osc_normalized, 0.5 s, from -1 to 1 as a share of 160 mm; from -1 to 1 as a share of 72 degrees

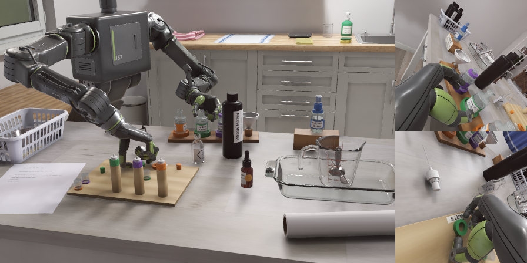R 520 -427 6, 18 -10 -98, 45 89 -1, 24, tips 16 20 106, 16 74 108, 6 44 74, -10 40 66, -22 39 59. L 504 -74 64, 40 -88 -25, -91 -42 0, 50, tips 15 -15 125, 23 -79 126, 6 -79 125, -10 -41 66, -21 -39 60. Base. Camera 1337 -1301 512, -55 77 -32, 82 57 -3

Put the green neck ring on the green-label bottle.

[-0.001, -0.002, 0.003, 0.003, 0.001, 0.010, 0.71, 0.004, 0.028, 0.000, 0.003, -0.046, -0.002, 0.000, 0.000, 0.000, 0.000, 0.000, 0.000, 0.000, 0.000, 0.000, 0.000, 0.000, 0.000, 0.000, 0.000, 0.000, -0.04, 0.000, 0.000, 0.000, 0.000, 0.000, 0.000, 0.000, 0.000, 0.000, 0.000, 0.000, 0.000, 0.000, 0.000, 0.000, 0.000, 0.000, 0.000]
